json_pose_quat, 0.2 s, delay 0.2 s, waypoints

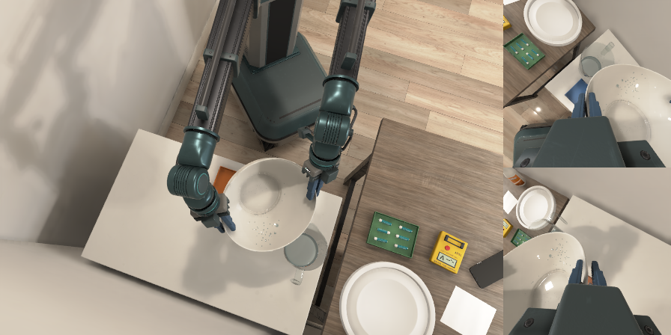R 675 -572 252, 37 11 -92, -28 -93 -23, 17. L 692 -338 253, 34 -20 -92, 8 -97 25, 7. Camera 785 -556 1203, -23 11 -97, 43 90 0
{"right": {"position": [0.675, -0.572, 0.252], "rotation": [0.089, -0.966, 0.161, -0.179], "gripper": 0.017}, "left": {"position": [0.692, -0.338, 0.253], "rotation": [0.115, 0.977, 0.063, 0.169], "gripper": 0.007}}

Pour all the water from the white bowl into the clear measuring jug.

{"right": {"position": [0.600, -0.636, 0.272], "rotation": [0.055, -0.921, 0.260, -0.286], "gripper": 0.000}, "left": {"position": [0.667, -0.414, 0.273], "rotation": [0.148, 0.956, -0.043, 0.249], "gripper": 0.000}}
